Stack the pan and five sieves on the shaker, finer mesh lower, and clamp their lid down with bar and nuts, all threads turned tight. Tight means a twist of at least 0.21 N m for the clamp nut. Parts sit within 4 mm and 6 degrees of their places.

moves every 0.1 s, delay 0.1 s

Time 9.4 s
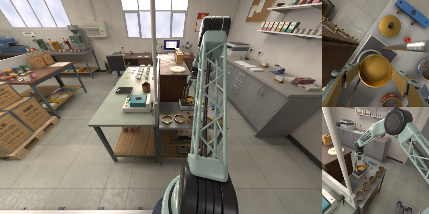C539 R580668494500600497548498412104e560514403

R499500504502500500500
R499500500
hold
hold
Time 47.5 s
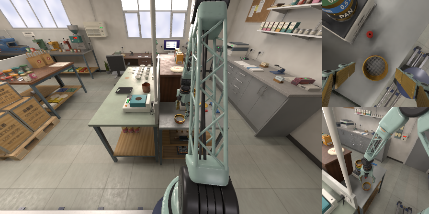C539 R549679443500600500542500409134e543490386

R497511497
hold
R500499500500500500500
hold
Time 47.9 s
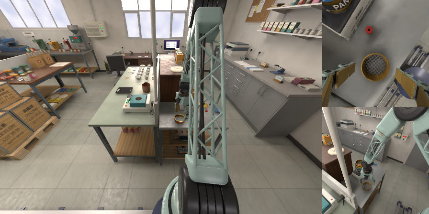C539 R547683442500600500542500409134e542493389

hold
R500510500
R500520500
R500523501
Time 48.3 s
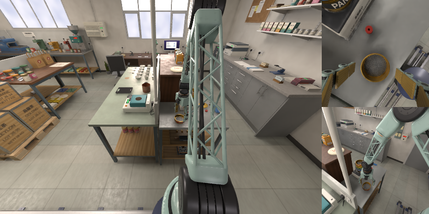C539 R547688442500600500542500409134e542496392

R500516500
R500508500
hold
hold
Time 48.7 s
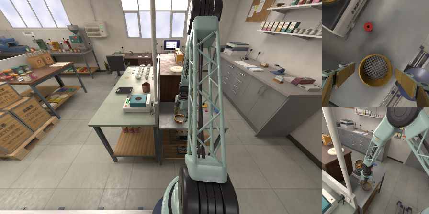C539 R547692442500600500542500409134e543500395

R500500500500500500460
hold
hold
hold
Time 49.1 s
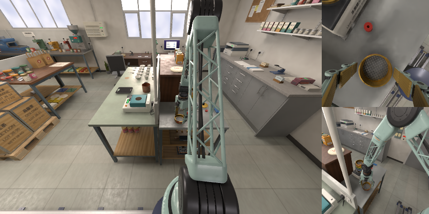C539 R547692442500600500542500409116e543500395

hold
hold
hold
hold
R500489500
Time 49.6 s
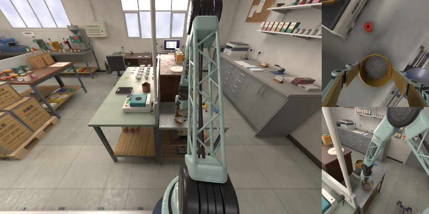C539 R547692442500600500542500409104e543500395

R500476500
R500461500
R501453502
R503449503
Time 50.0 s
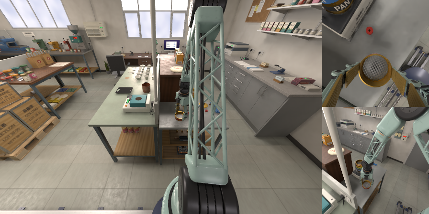C539 R547677443500600500542500409104e542489385

R505448505
R506449507
R508449509
R511451512
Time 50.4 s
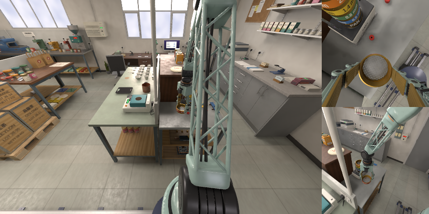C539 R550654445500600500542500409104e542477372

R515453516
R519459521
R523466526
R528476532
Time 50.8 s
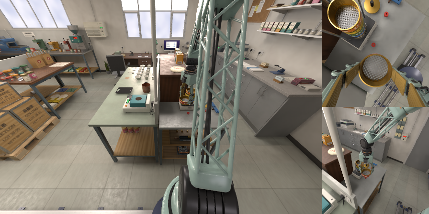C539 R558636454500600499542500409104e545473366

R531486535
R532494540
R531497543
R527498546
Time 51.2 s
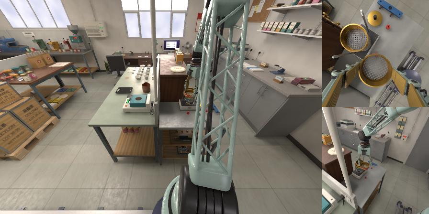C539 R570631468499600498542499409104e550479372

R523499547
R517499548
R512500547
R506501538
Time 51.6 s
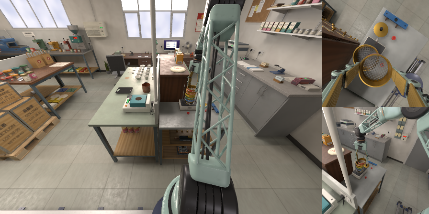C539 R579630491499600497542498409104e557495389

R502501526
R500500513
R500500504
hold
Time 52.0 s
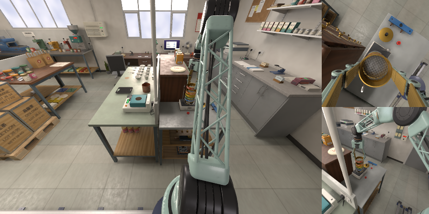C539 R580630498500600499542499409104e557499392

hold
R500506500
R500513500
R500514500
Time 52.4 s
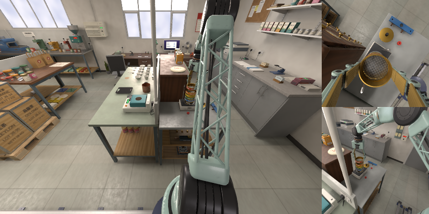C539 R580632498500600500542500409104e557499392

R500509500
R500506500
R500507500
hold
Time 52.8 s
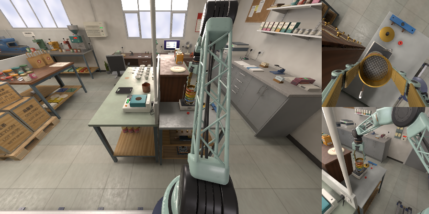C539 R580637498500600500542500409104e557501394

hold
hold
R499500500500500500520
hold
R500500500
